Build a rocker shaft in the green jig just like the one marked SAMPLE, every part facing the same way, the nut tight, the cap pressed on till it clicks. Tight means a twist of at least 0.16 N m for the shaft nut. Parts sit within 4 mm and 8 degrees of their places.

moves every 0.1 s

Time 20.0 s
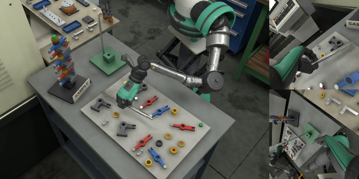C551 R464709564552516416459591492096t515488623i521606624m504606625r487607622l472604602e501713666 L484742430500600500570500571009t516465624i524440625m506440626r490458556l478458551e581728445

L497461512496507500500
L494461521492513500500
L492465530489518500500t501473488r500499500e490487497
L491470536487522500500
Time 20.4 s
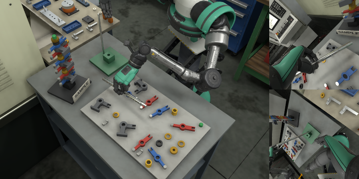C551 R464709565552516416459591492096t515488623i521606624m504606625r487607622l472604602e501713666 L482728439499599487583508555009t516465624i524440625m506440626r490458556l478458551e577723444

L491475538487523499500
L491477538487523499500
L491479537488522500500
L491479536488522500500
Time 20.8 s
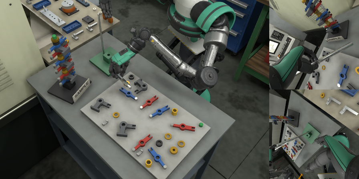C551 R464709565552516416459591492096t515488623i521606624m504606625r487607622l472604602e501713666 L477719454493595470596514523009t515465624i524440625m506440626r490457556l478458551e572720445

L491480537487523500500
L491480537487523500500
L490482537488522500500
L487483537488522501500
